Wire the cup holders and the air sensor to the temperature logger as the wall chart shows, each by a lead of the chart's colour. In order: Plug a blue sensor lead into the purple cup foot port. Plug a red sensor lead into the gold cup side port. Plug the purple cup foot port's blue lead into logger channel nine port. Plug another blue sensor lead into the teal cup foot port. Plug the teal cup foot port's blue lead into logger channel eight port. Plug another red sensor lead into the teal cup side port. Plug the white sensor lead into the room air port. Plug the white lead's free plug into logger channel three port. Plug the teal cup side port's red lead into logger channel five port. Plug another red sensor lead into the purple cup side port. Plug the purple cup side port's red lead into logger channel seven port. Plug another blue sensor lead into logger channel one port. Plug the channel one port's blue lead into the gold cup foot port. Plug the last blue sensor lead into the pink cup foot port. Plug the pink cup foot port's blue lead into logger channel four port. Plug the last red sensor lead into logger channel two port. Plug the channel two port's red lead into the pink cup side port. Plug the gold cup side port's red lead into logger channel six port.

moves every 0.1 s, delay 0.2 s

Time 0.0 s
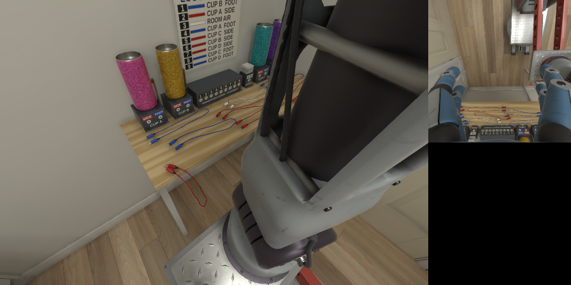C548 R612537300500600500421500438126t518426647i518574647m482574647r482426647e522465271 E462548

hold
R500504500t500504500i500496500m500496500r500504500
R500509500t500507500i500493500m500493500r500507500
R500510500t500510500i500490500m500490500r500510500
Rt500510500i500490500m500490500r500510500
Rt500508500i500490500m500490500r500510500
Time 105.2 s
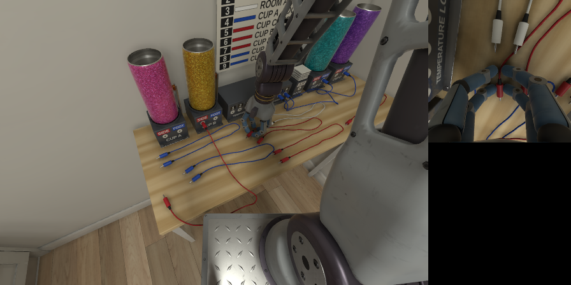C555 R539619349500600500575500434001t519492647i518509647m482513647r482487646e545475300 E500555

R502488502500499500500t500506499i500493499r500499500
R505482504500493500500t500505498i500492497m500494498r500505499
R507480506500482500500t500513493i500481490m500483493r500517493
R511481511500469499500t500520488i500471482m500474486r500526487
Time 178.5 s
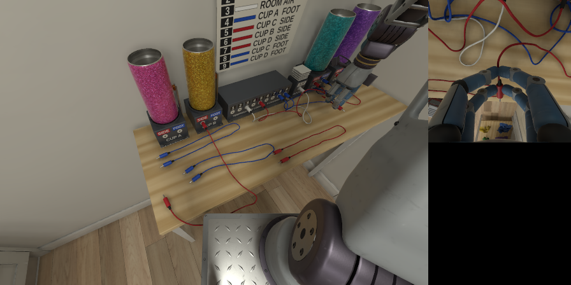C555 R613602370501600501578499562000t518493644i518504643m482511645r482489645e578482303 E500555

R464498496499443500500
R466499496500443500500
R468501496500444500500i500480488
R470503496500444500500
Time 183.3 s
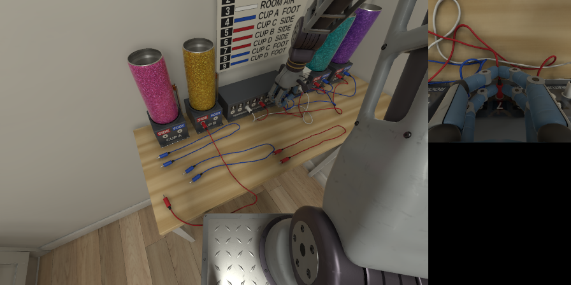C555 R568611380499600501411500455000t518493645i518503643m482510646r482489646e559483311 E500555

Rt500495501i500507502m500500499r500501499
R499499499t500491502i500513504m500506501r500494501
R496492495500497500500t501490502i500515504m500507501r500494501
R491485490500493500500t500495502i500509503m500505501r500496501
R479482483501486500500t500496500i500506500m500504500r500495500
R468485477501480500500t500498500m500503500r500497500
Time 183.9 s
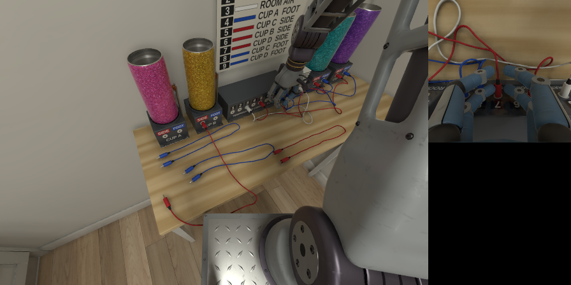C555 R566608378499600501413500451018t518483647i518517647m482517647r482483647e558481308 E500555

R459489474501477500500m500502500
R457493475501477500500i500501500
R454496475500478500500
R454497475500480500500
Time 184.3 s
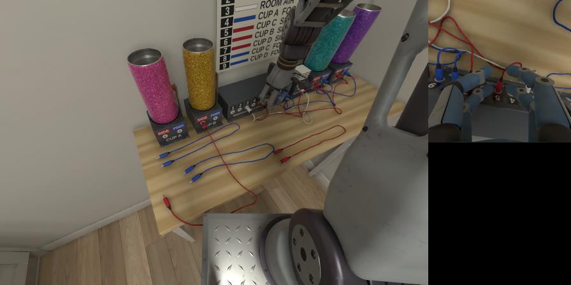C555 R551603368499600503431501428022t518481647i518519646m482519647r482480647e551474298 E500555

R453498475500481500500
R454498475501481501500
R453499476501481501500
R453499476501481500500
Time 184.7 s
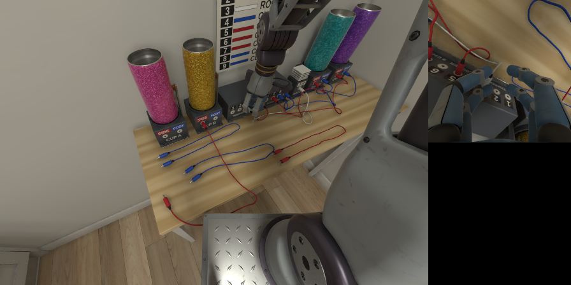C555 R533602358498600503454502411023t518481647i518519646m482519647r482480647e544471291 E500555

R452500476500481500500
R453500476500482500500
R453500476501482501500
R452501476501482501500
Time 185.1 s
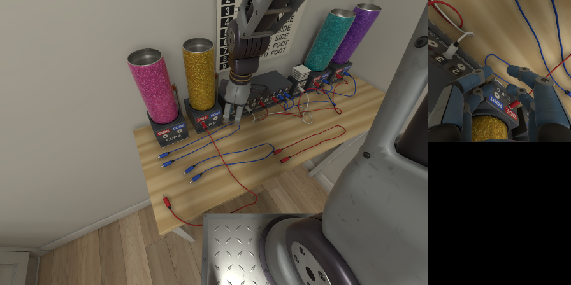C555 R514602348498600504478503402023t518481647i518519646m482519647r482480647e537470285 E500555

R452501476501481500500
R451502477501481500500
R451502477501480500500
R451503477500480500500
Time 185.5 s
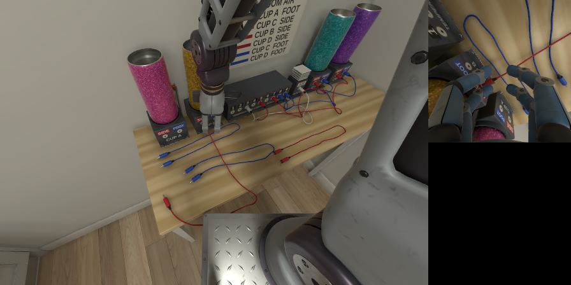C555 R494602338497600505505505400023t518481647i518519646m482519647r482480647e530469281 E500555

R452503477500479500500
R453504478501478500500
R457506481501478500500
R464508484501480500500
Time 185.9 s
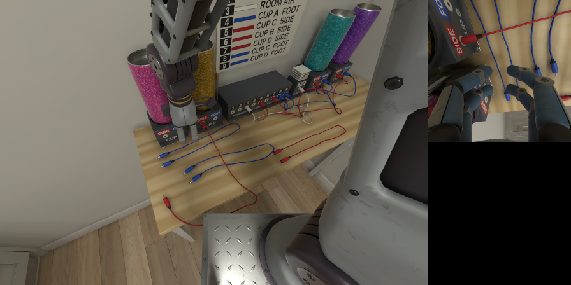C555 R475604329497600505534506406023t518481647i518519646m482519647r482480647e521471279 E500555

R475510489501486500500
R485511492500492500500
R493507497500497501500
hold
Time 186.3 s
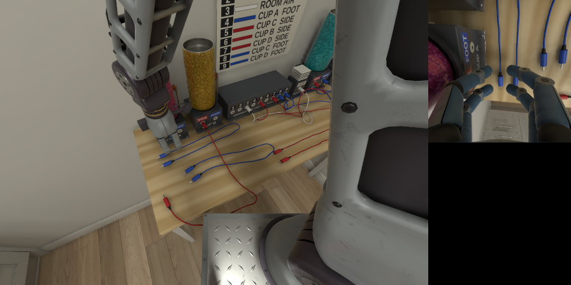C555 R464607323497600506552507415023t518481647i518519646m482519647r482480647e514473280 E500555

R500500500
hold
hold
R499510501497501498500m500499500r500501500
R499519501495503497500t500505498i500494498m500493498r500507498
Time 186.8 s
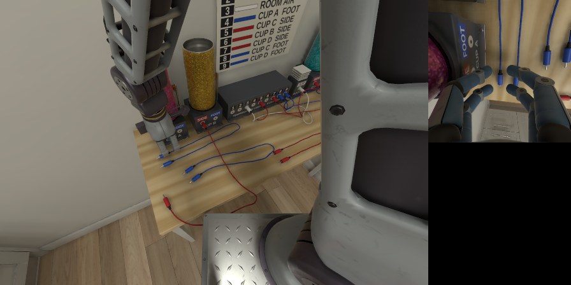C555 R463608323496600506553507416023t518481647i518519646m482519647r482480647e514474280 E500555

R498525501495503497500t500501500i500499500m500499500r500501500
R499523501497502498500t500501499i500497499m500497499r500503499
R499525502t500505498i500489496m500489496r500511496
R498518503t500512495i500478491m500478491r500522491
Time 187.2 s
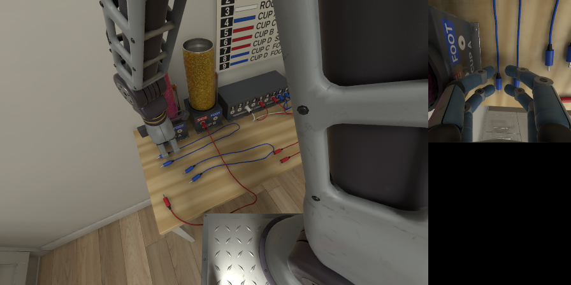C555 R463616323499600502550502413014t518487645i518517646m482516646r482484646e508478285 E500555

R498509503t500513494i500476489m500476489r500524489
Rt500507497i500488495m500483493r500517493
Rt500502500i500496499m500488497r500511497
Rt500498502i500502502m500495500r500504500
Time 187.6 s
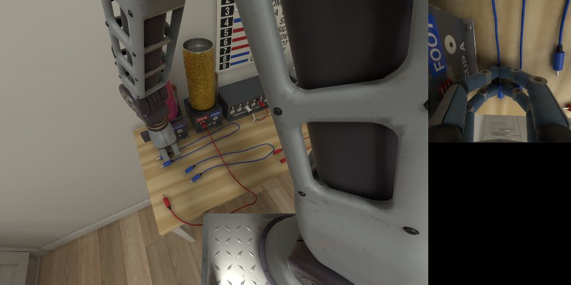C555 R463619323499600501550501413000t518494643i518505642m482511644r482490643e506480287 E500555

hold
R500504501i500501501
R500501501t500496500i500504501m500498500r500500501
R500499501t500491502i500509503m500504502r500494502
Rt500489502i500511503m500507502r500492502
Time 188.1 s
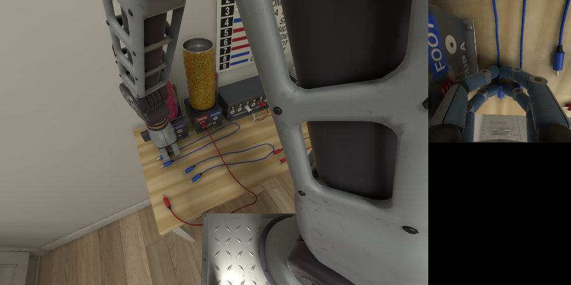C555 R463619323499600500550500413000t518492645i518507644m482512645r482490644e506480287 E500555

R499501502t500491503i500506502m500505502r500495502
R498503503t500492502i500503501m500503501
R498505503t500500501i500498500m500498500r500502500
Rr500503500
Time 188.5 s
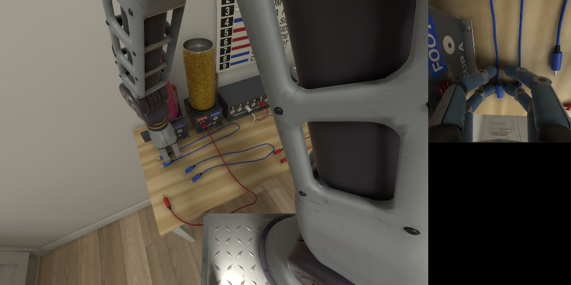C555 R463619323500600500550500413013t518487646i518516646m482516646r482483647e506480287 E500555

Rt500508497i500488496m500488496r500512496
Rt500515493i500477490m500477490r500523490
Rt500517491i500475487m500474487r500526487
Rt500509496i500485493m500481492r500518492
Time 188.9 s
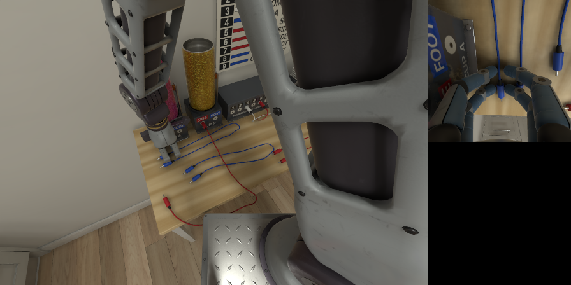C555 R463620323500600501550501413001t518493645i518510644m482512645r482488645e505480287 E500555

Rt500504499i500492497m500487496r500512496
Ri500493498m500488496r500511496
R500504500t500503499i500494498m500489497r500510497
Rt500502499i500496499m500491498r500508498
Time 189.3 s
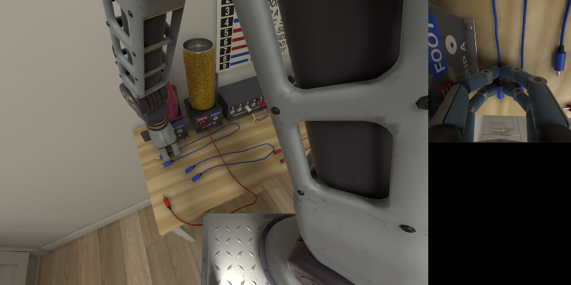C555 R463620323499600500550500413000t519495645i518507644m482512645r482489645e505480287 E500555

Rt500506497i500491496m500486495r500513495
R500504500t500512494i500482491m500477490r500522490
R501500500t500516491i500478487m500473486r500527486
R503492501500501499500m500472486
R509481503500506499500
R520473505500517500500
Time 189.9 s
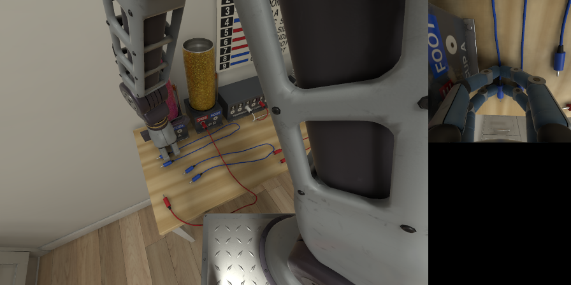C555 R463619323500600500550500413000t519495644i518506644m482511645r482489645e506479287 E500555

R533472508500526500500i500478487
R544476512500532500500
R550481514500534500500
R553487515500534499500r500527485
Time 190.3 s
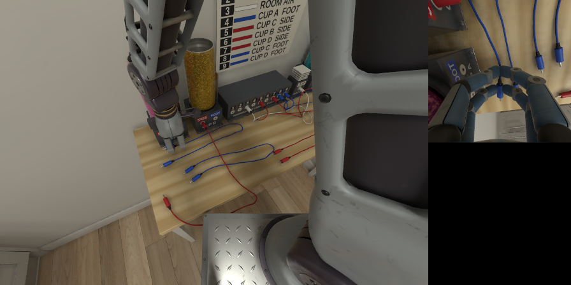C555 R475608327500600500520500402000t519495645i518506644m482511645r482489646e518473283 E500555

R553492516500533499500
R553496518500532499500
R553498518500532500500
R551500518500532500500
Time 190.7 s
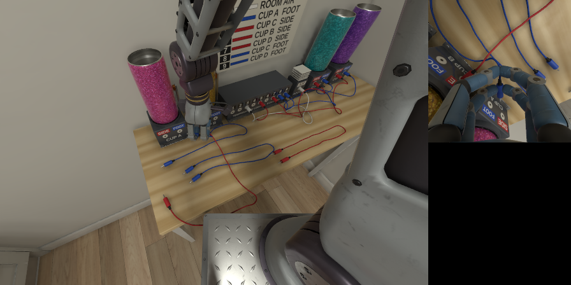C555 R496604333500600500474500404000t519495645i518506644m482511645r482489645e530469281 E500555

R550503519500532499500
R548506521500533499500
R544509522500534499500
R534512522500532499500
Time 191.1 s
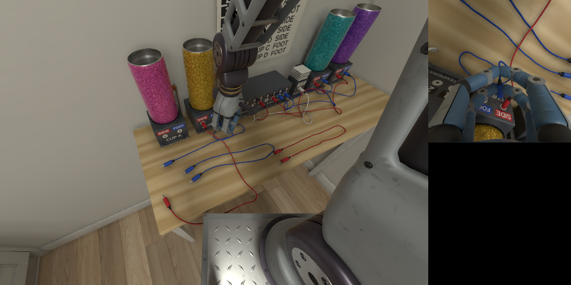C555 R516605341499600500434499425000t518495645i518506644m482511645r482489645e537469284 E500555

R523513521500526499500
R511513518500516499500
R503510514501507500500
R499506507501502500500
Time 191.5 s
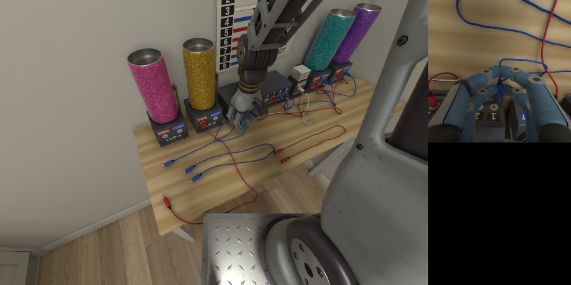C555 R527610350500600499411499454000t518495645i518506644m482511645r482489645e540472293 E500555

hold
hold
R499498502
R498497504501500500500
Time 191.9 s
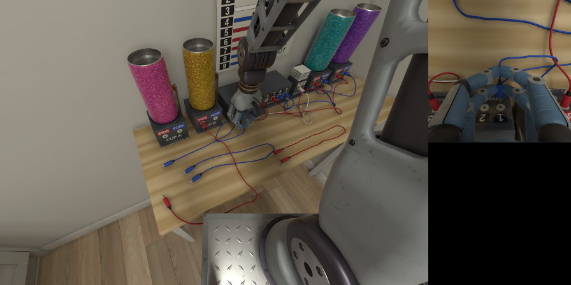C555 R527611352500600500410500456000t518495645i518505644m482511645r482489645e540473295 E500555

R497498506
R496499506
R497500506
R497500505i500479488
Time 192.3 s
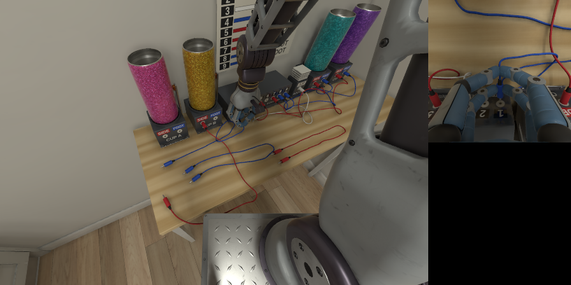C555 R525611354500600501410500456000t519495645i518505644m482511645r482489645e539474295 E500555

R498501505
R498500505
hold
hold
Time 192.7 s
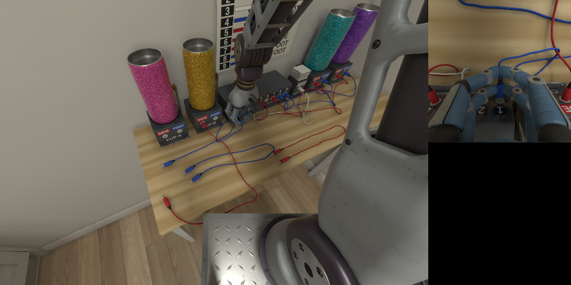C555 R525611355500600501410500456000t519495645i518505644m482511645r482489646e539474297 E500555

R499500501
hold
hold
R498500503t500518489i500476485m500469482r500531482
R497500505t500520488i500473483m500467480r500533480
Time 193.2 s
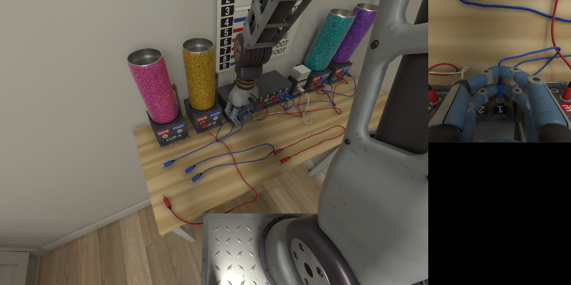C555 R524611356500600501410500456000t519495645i518505644m482511645r482489646e539474297 E500555

R496500508
R496500508
R496500510i500472482r500534479
R495499511
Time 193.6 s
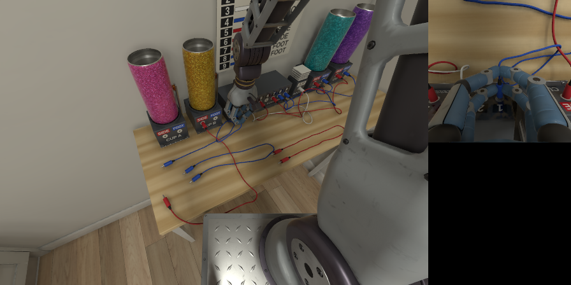C555 R524611357500600500410500456000t519495644i518505644m482510645r482489645e538475298 E500555

hold
hold
R499500502
R501500498
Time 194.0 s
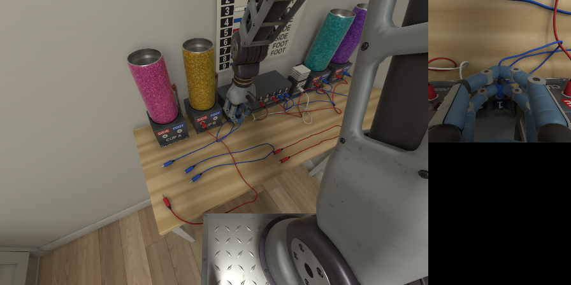C555 R523611358500600500410500456000t519495644i518505644m482510645r482489645e538476299 E500555

R501500498
hold
R500500499
hold
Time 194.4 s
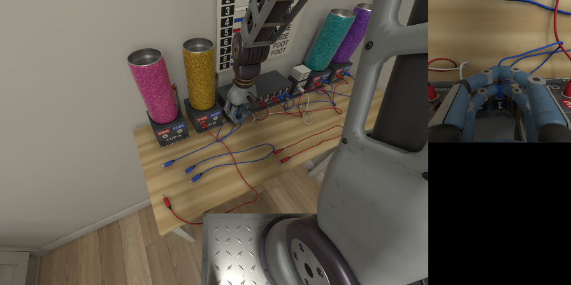C555 R523611358500600501410500456000t519495644i518505644m482510645r482489645e538475298 E500555

hold
R500500500t500518489i500476485m500470482r500531482
Rt500506496i500489494m500483492r500517492
Rt500493501i500505501m500500499r500501499
R500498499500499500500t500488502i500512503m500506501r500494501
R498491495500497500500t500489502i500513503m500507501r500494501
R495484490500492500500t500496501i500507502m500504501r500497501
R487481483500483500500t500497501i500505501m500504501r500496501
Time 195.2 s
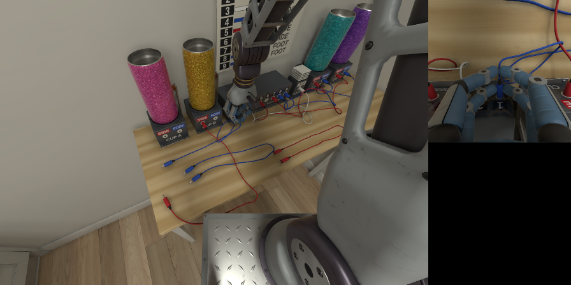C555 R523610357500600501411500455009t519487646i518512645m482514646r482486646e538474297 E500555

R478484477500473500500t500497500m500503500r500497500
R469488472500468500500
R463492470500467499500
R460496470500467499500
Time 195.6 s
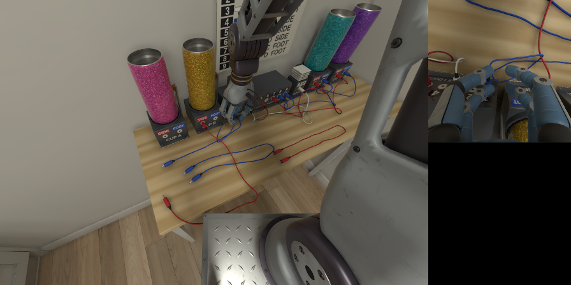C555 R517603350499600501426500432021t519482647i518518647m482518647r482481647e537470287 E500555

R459498470500468500500
R458500471499469500500
R457500471499470500500
R457501472499469500500
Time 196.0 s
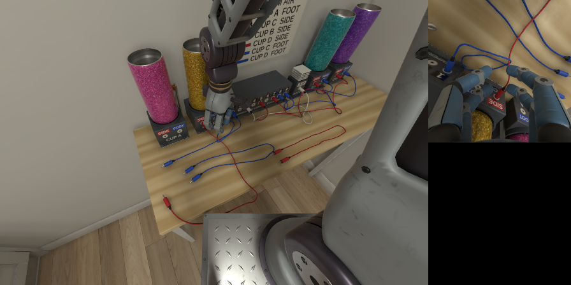C555 R501602337500600501464501407022t519481646i518519647m482519646r482481647e532469280 E500555

R457501471500469500500
R456503473500468500500
R457505474499468500500
R463508478499469500500
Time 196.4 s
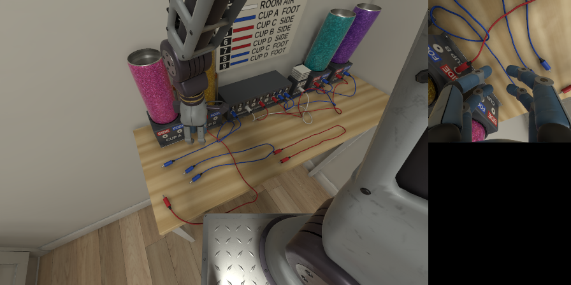C555 R484602326501600501506501400022t519481646i518519647m482519646r482481647e525469277 E500555

R470509482499472501500
R479511488499481501500
R488512493500489501500
R495508497
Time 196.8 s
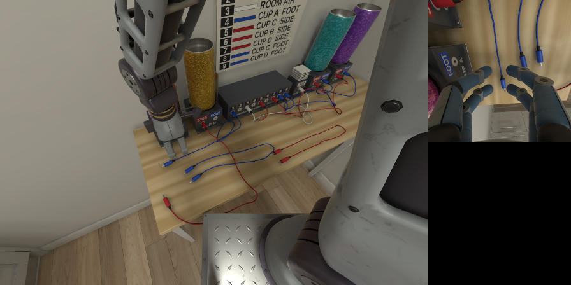C555 R470605317500600500546500411022t519481646i518519647m482519646r482481647e517472277 E500555

R499503499500499500500
hold
hold
hold
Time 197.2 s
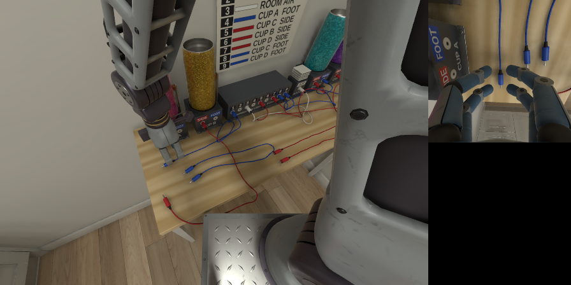C555 R468608316500600501551500414022t519481646i518519647m482519646r482481647e515472277 E500555

R500510499500499501500i500499500r500501500
R500519499t500505499i500492498m500493498r500508498
R500525499499499500500t500501500i500499500m500499500r500502500
R500523499t500502499i500497499m500497499r500503499
R500520499t500507497i500489496m500489496r500511496
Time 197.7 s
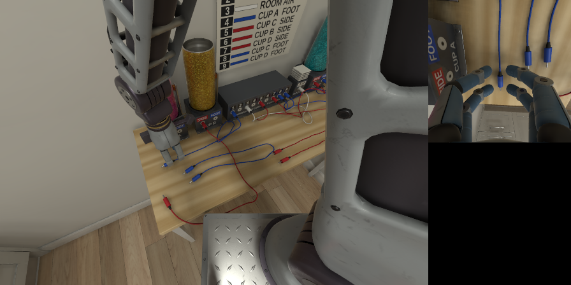C555 R468613316500600500552500415016t519483646i518515646m482517646r482484646e511475280 E500555

R500514499t500502501i500498501m500499501r500502501
R500508500t500501502i500499502m500499502r500502502
Rt500500502m500505502r500496502
Rt500502500i500496499m500495499r500505499
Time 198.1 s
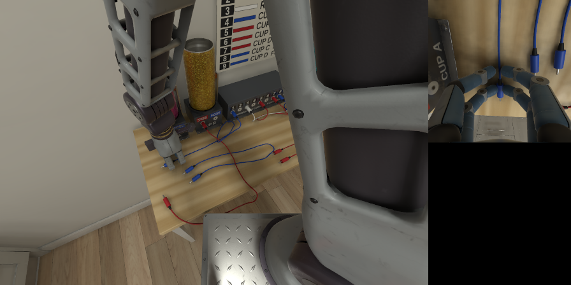C555 R468620315500600500552500415006t519487645i518510645m482513645r482488645e508477283 E500555

Rt500510496i500484493m500483493r500516493
Rt500516492i500475487m500474488r500526487
Rt500516492i500477487m500473487r500527486
Ri500478487m500473486r500527486
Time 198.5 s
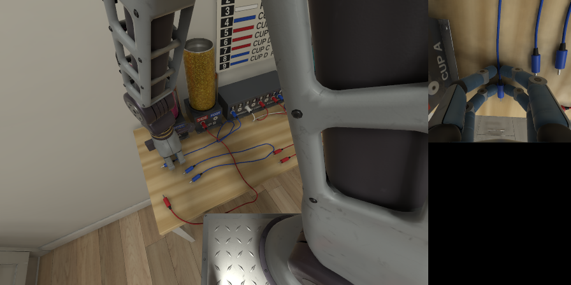C555 R468620316500600500552500415000t519491645i518505644m482512645r482489645e508477283 E500555

R501501500
R503493500
R506483501500504500500
R513474504500514501500t500515492
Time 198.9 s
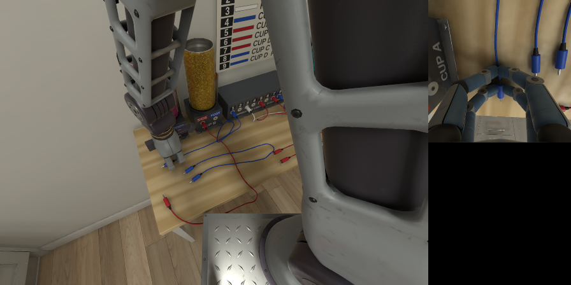C555 R468619315499600500552500415000t519492644i518503643m482512645r482490645e509477283 E500555

R521472508499526501500m500473486r500527485
R533474513499536501500
R541479517498541501500
R547485520498543501500
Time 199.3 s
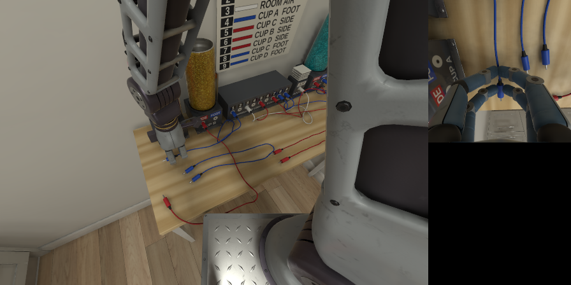C555 R474610318498600499530500405000t519492644i518503644m482512645r482490645e520471278 E500555

R547491522498543501500
R546497523497543501500
R544501524497543501500
R541506525497543500500
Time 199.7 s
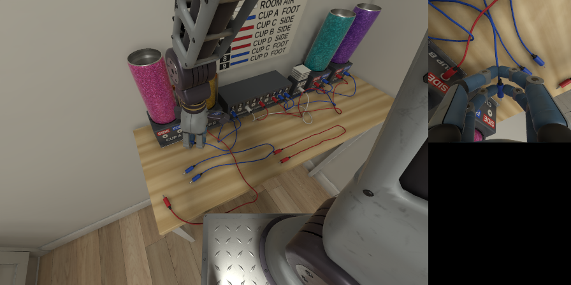C555 R490604325496600498478497402000t519492644i518503644m482512645r482490645e529468277 E500555

R536509525497541500500
R525512525497537500500
R515512522498529500500
R505512518498517499500
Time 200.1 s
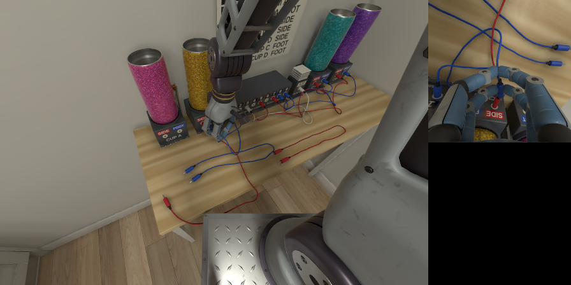C555 R508607336492600497423492437000t519492644i518503644m482512645r482490645e535470285 E500555

R500510513499507500500
R498506508
R499502502501500500500
hold
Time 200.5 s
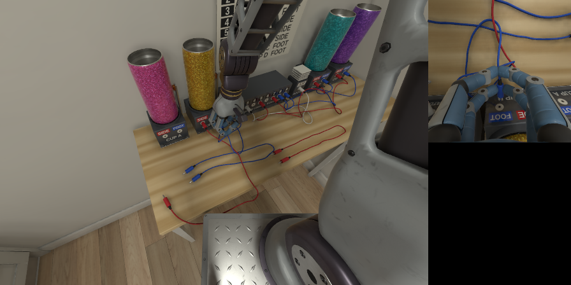C555 R510611343492600496411491456000t519492644i518503644m482512645r482490645e534473292 E500555

hold
R500499503501501500500
R499499506502502501500
R498499507
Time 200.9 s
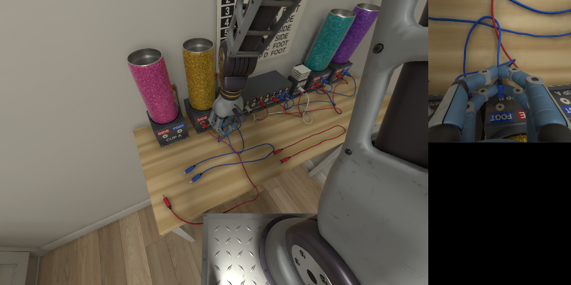C555 R510611343492600497411491456000t519492644i518503644m482512645r482490645e534473292 E500555

R497500507
R497500506
R497500506
R498500505
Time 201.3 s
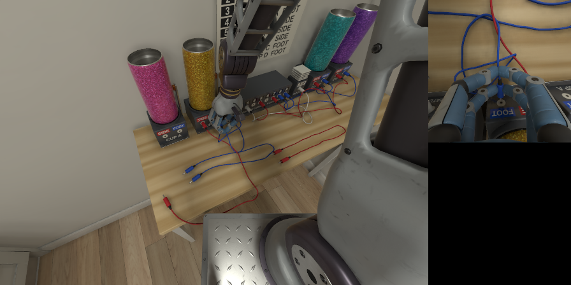C555 R509611346491600499410491457000t519492644i518503644m482512645r482490645e534473293 E500555

R498500504
R498500503
hold
hold
